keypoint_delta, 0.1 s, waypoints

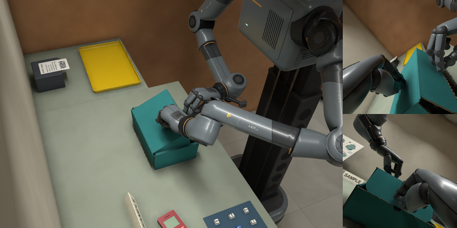R 108 877 884, -61 66 -45, -63 -74 -24, 0, tips 16 44 122, 24 50 124, 6 47 121, -14 43 56. L 30 848 808, -27 90 33, 58 43 -70, 0, tips 16 -48 121, 24 -54 126, 6 -50 124, -13 -41 62. Base. Camera 979, 4 70 71, 100 -5 0

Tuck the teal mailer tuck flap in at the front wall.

R499501498501500498501500498t507534480i498481490m500487493r500500500 L470521494501501499501501499t504481490i498519492m500511493r500500500 B500500500
